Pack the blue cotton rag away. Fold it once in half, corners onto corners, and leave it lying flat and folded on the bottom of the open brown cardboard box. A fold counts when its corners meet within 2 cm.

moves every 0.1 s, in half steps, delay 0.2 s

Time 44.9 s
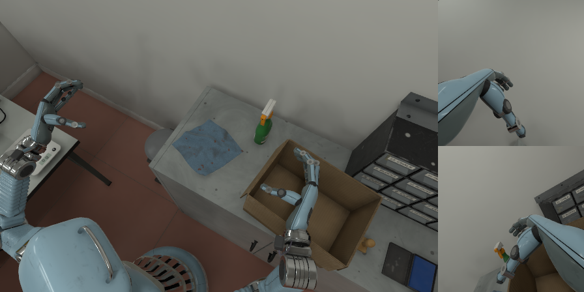C564 R536663307438532572571483568108t516523626i525655627m507655627r489656622l472656603e525728228 L385662360596515522516534407108t516477626i525345627m507345627r489344622l472344603e317724272

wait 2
R500502500
Re489498494 L500502500e503496492
Re482496490 Le504492485
Re480494490 Le505490482
Re477494489 Le507490481
Re474492488 Le506486480
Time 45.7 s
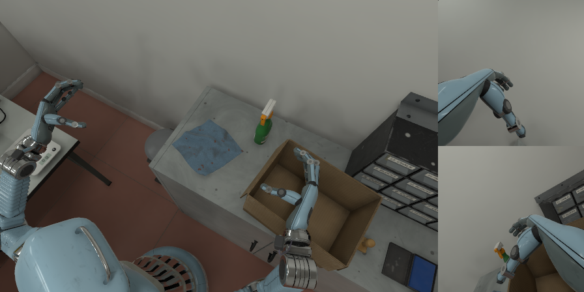C564 R536663307438532572571483569108t516523626i525655627m507655627r489656622l472656603e523728227 L385662360596515522516534407108t516477626i525345627m507345627r489344622l472344603e318723271

Re474490486 Le507482477
Re471488485 Le508480474
R500502500e468486484 L500502500e507478472
Re468484484 Le505474473
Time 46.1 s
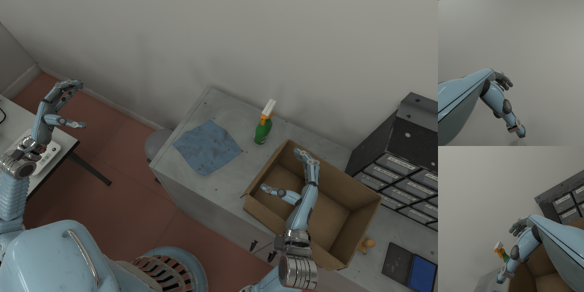C564 R536663307438532572571483568108t516523626i525655627m507655627r489656622l472656603e518726225 L385662360596515522516534407108t516477626i525345627m507345627r489344622l472344603e319720266

Re468482484 Le505472473
Re468480484 Le504470474
Re468480484 Le502468475
Re471478485 Le501466478
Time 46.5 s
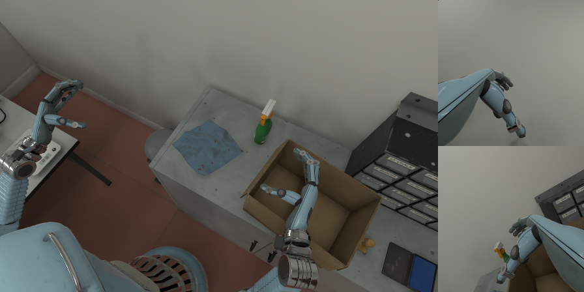C564 R536663307438532572571483569108t516523626i525655627m507655627r489656622l472656603e511722221 L385662360596515522516534407108t516477626i525345627m507345627r489344622l472344603e321715261

Re472478487 Le501466478
Re474478488 L499498498e500466480
R499498498e477480489 Le497468484
Re482482490 Le496472486
